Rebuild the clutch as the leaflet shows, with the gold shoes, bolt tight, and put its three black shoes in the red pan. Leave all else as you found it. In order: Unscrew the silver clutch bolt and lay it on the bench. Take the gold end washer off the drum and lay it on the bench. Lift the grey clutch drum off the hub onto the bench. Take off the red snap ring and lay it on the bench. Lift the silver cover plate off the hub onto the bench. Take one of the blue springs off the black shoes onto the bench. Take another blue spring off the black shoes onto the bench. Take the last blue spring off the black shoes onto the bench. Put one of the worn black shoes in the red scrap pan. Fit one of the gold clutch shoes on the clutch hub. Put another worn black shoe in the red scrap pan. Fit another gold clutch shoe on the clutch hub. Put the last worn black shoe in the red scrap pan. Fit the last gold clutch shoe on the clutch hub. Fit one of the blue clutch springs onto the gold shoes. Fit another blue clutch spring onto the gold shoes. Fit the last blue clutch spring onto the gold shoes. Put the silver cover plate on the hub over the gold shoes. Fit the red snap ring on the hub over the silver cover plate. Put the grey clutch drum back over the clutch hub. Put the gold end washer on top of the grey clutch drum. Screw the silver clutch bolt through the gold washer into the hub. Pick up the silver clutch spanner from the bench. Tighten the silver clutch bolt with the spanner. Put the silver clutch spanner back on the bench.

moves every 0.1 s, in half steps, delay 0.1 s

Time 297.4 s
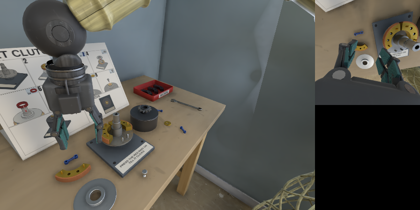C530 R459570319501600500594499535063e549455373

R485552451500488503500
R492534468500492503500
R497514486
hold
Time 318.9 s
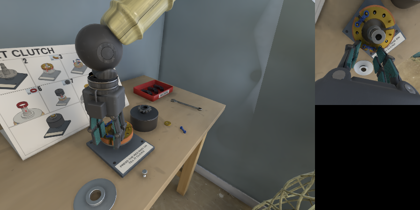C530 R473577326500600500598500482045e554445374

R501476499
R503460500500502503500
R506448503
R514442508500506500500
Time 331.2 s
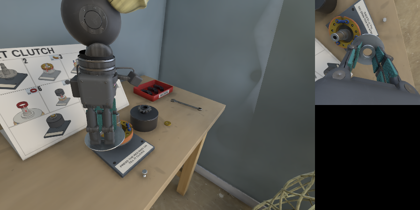C530 R473562320499600500511500401040e562430347

R507486590e511486565
R504502569
R502504545
R502502521
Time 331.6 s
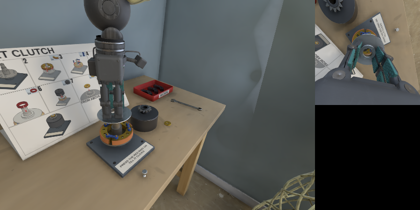C530 R475560338500600500511500401040e565425360

hold
hold
hold
hold
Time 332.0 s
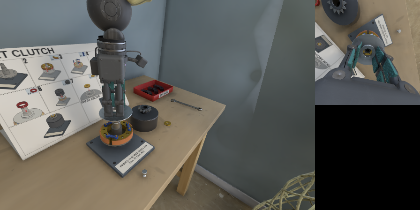C530 R475560339500600500511500401040e565425362

R501502499
R500506497
R500510497
R501510499
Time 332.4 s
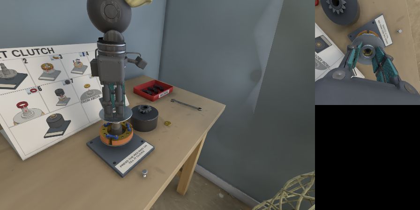C530 R475561339500600500511500401040e565426361

R501508499
R500506500
R500508500
R500510500
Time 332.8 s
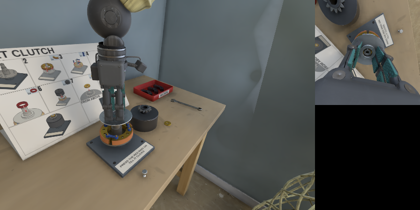C530 R475563339500600500511500401040e564427361

R501510499
R501508499
R501508499
R500508500
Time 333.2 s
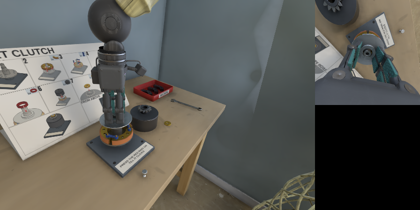C530 R475566339500600500511500401040e563428361

R500508500
R500508500
R501508499
R501508499
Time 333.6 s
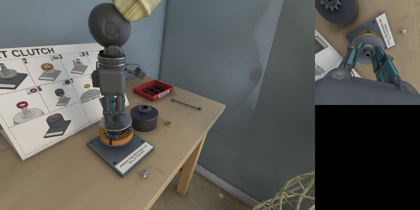C530 R475568339500600500511500401040e562430361

R501508499
R501510499
R500510500
R500508500
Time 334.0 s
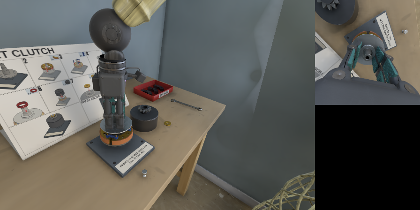C530 R475571339500600500511500401040e561431360

R501508499
R501508499
R501508499
R500508500
